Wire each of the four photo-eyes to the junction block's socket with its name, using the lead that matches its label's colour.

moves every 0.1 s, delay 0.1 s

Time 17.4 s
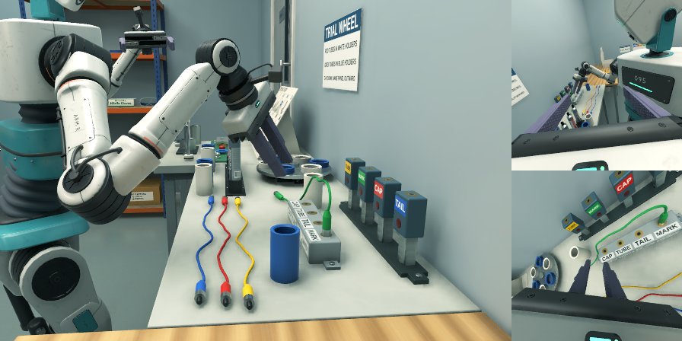C514 R514546454545582535460554426030e439541397 L419478553530522407405505470128e350520610

R501497523505509515500
R501497523504509515500
R502498524504509515500
R502500524504509515500
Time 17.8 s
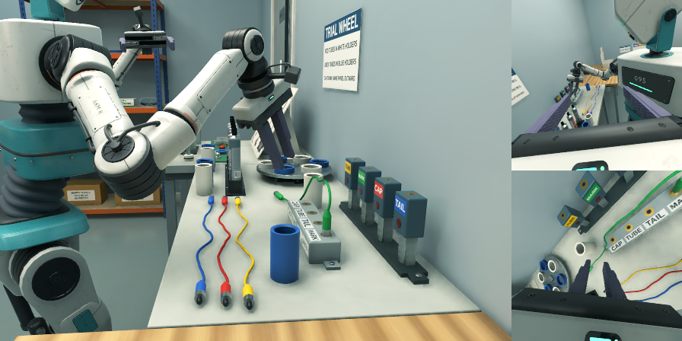C514 R514545466527589536436545438030e456528398 L419478553530522407405505470128e350520610

R502501524503509515500
R501503524502510514500
R501505523502510514500
R501508522502510514500e518468506
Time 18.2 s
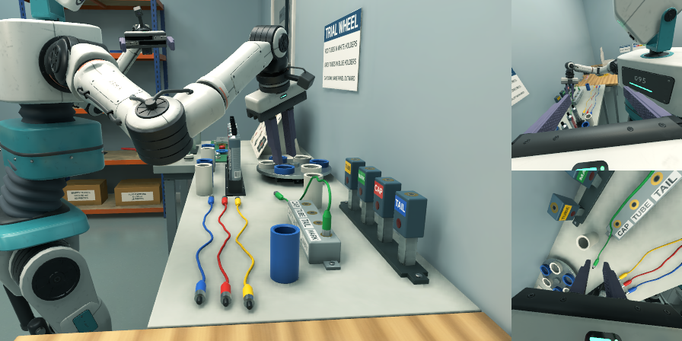C514 R515546477512593536419530450030e466513399 L419478553530522407405505470128e350520610

R501510520501509514500e516480510
R501512517500508513500e515497516
R500519517500508512500e513514520
R499530518499509512500
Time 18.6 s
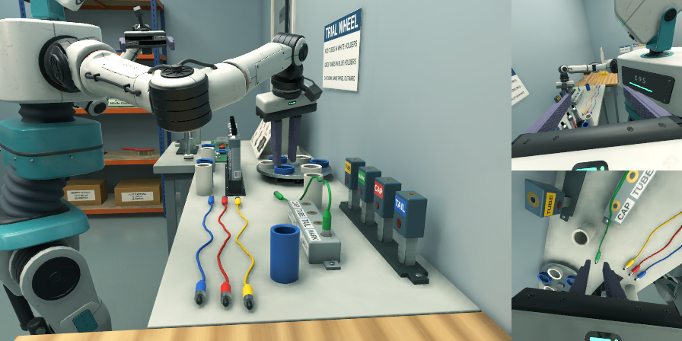C514 R515551485497594535408511462030e473511406 L419478553530522407405505470128e350520610

R498532514499506509500
R498527509500503504500
R499518504500501501500
R500508501
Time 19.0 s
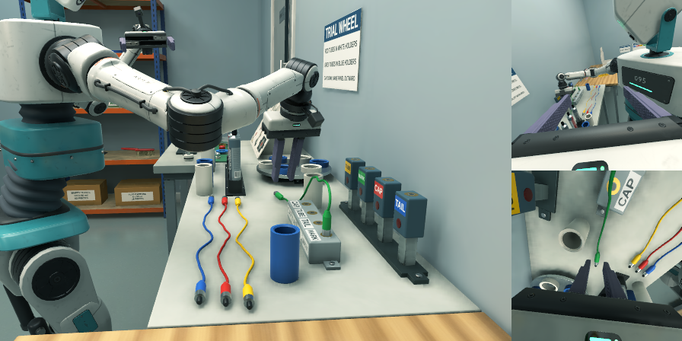C514 R514564490489593535405500470030e474518411 L419478553530522407405505470128e350520610

hold
hold
hold
hold
R497512505
